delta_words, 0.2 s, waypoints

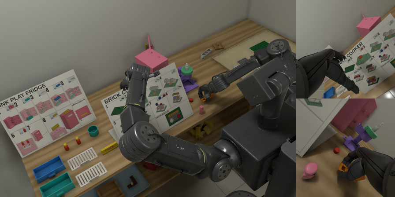R 186 1149 1122, 0 100 0, -55 0 84, 20, tips 13 22 104, 20 55 106, 6 55 105, -8 33 51, -18 33 46. L -144 838 883, 0 100 0, 54 0 -84, 81, tips 13 10 103, 18 -89 104, 3 -90 105, -11 -90 102, -24 -88 86. Base. Camera 1178, -7 70 71, 99 10 0

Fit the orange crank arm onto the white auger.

R up 3 ccw 1 tipright 1 close 15t501508498i500496499m500498499r500500500l500500499 L right 0 B499501500
